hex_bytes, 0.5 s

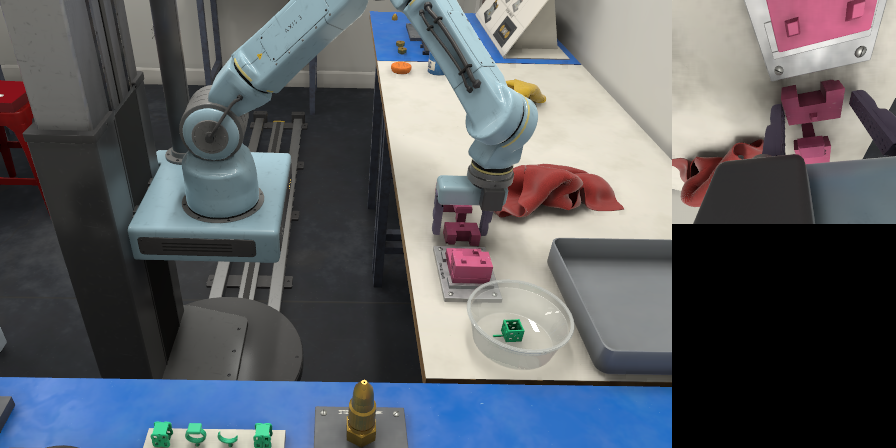R 246 558 788, 0 100 -1, -100 0 1, 65. Camera 583, 1 58 82, 100 -2 0

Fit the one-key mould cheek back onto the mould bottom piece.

7FD81584980080080017C
